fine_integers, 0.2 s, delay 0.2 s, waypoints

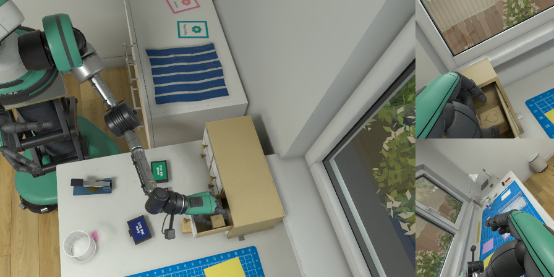R 454 94 422, 44 90 -7, 89 -45 -8, 96, tips 15 -12 123, 21 106 124, 4 106 125, -13 107 122, -28 104 102. L 717 501 138, 30 40 -86, -9 -89 -45, 27, tips 15 -18 124, 15 -77 126, 6 -44 69, -10 -41 62, -21 -40 56. Camera 951 280 1224, -42 24 -88, 36 93 9
45382,9421,42200,-16174,-9191,-14417,9600,1492,-1201,12307,2112,10563,12425,394,10631,12533,-1256,10666,12164,-2815,10434,10224,71726,50112,13784,-26599,2215,-3858,2720,1489,-1794,12436,1463,-7675,12565,607,-4353,6938,-958,-4070,6185,-2114,-3969,5555

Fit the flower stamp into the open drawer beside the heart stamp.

45337,9431,42225,-16166,-9195,-14423,9600,1492,-1200,12307,2112,10562,12425,393,10631,12533,-1256,10666,12164,-2816,10434,10224,70534,47366,19035,-26492,3672,-3753,2777,1495,-1757,12434,1466,-7595,12566,607,-4351,7309,-958,-4070,6334,-2114,-3969,5705
